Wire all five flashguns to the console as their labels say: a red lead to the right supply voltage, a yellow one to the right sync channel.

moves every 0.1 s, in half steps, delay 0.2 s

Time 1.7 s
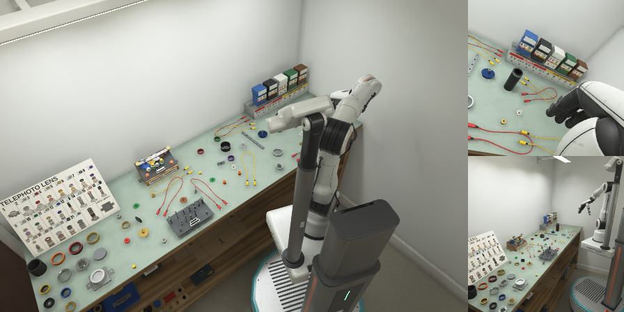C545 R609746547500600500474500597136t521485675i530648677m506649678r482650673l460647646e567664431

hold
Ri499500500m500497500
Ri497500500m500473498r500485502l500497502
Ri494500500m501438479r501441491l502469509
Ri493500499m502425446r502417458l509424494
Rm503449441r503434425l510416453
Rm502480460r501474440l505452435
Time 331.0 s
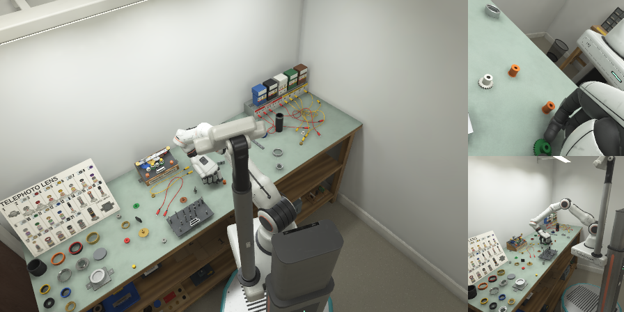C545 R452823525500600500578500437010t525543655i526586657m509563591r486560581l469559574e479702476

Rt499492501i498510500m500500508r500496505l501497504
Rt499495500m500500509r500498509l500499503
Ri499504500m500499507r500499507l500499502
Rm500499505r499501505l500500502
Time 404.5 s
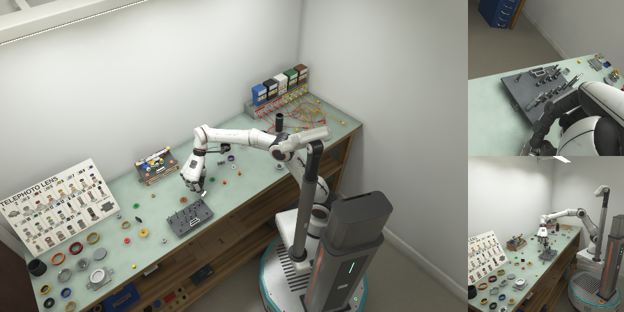C545 R438813504501600500452500412000t521574666i538571670m502561598r485557588l470557579e539731489

Rt500469510i493522507
Rt501476507i494514504
Ri497500501
Rt501506499i499498499m499501501l501500500
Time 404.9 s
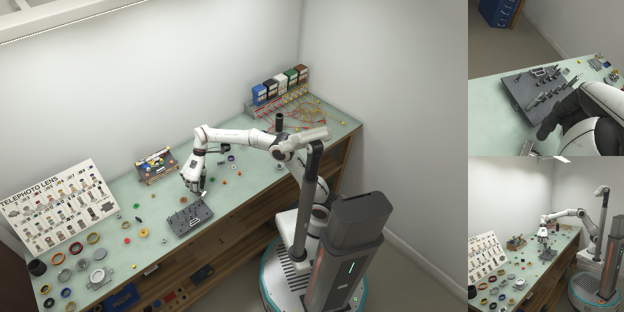C545 R438813504501600500452500412014t521543676i530596679m501561604r485557594l469556584e539731489

Rt502521494i501483495m500501497r500501496l501500497
Rt504533488i503471489m500499495r500500496l501501496
Rt503529488i503472489m500499495r500500496l501501496
Rt502515493i501487494m500499495r500501496l501501496
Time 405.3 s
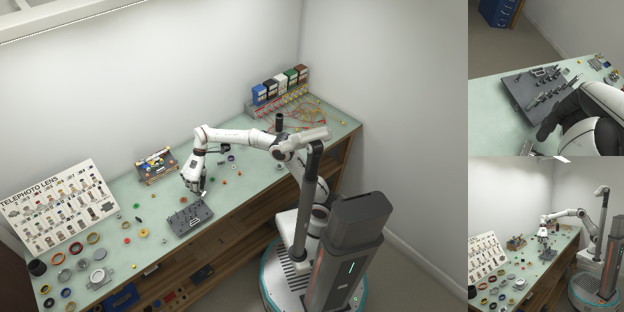C545 R438813504501600500452500412000t523564670i533579673m501561601r485557591l470556582e539731489

Rt502506497i496497499m500500495r500501496l501501497
Rt502494502i494508503m500500495r499501496l501501497
R502496499t502489504i497510504m498500496l500500498
R503474501t502485506i497510504m498500499r499500500l501500500
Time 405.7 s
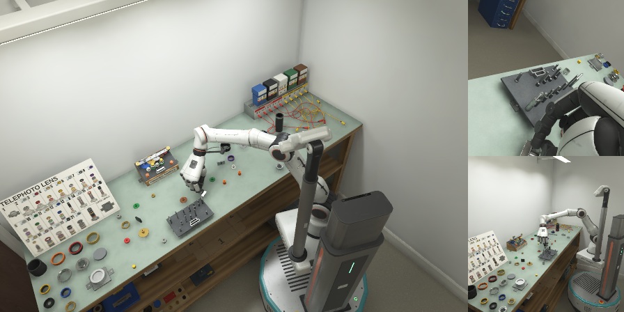C545 R438813504501600500452500412000t519571667i534575672m502561595r485558585l470558577e539731489

R503448501t502478507i498511504m498500504r500498504l501498504
R502430499t499472506i495517504m499501508r501497505l500499505
R502426499t499482503i495510502m499501507r500498505l500501504
R502442499t500486502i496509501r500500503l501500502
